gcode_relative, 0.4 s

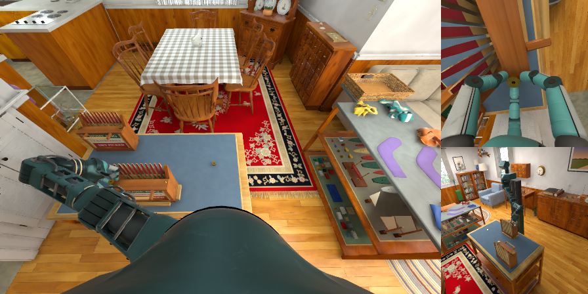R 370 479 1066, 6 1 -100, -72 69 -4, 24, tips 0 -22 152, 18 10 152, -17 10 153. Base. Camera 104 1 1692, 59 1 -81, 1 -100 0

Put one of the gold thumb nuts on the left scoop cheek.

G91 G1 X-0.6 Y0.1 Z0.0 A-2.4 B1.1 C41.2 S28.0
M100 (thumb) 0.0 -1.4 0.1
M100 (middle) -3.0 2.3 0.2
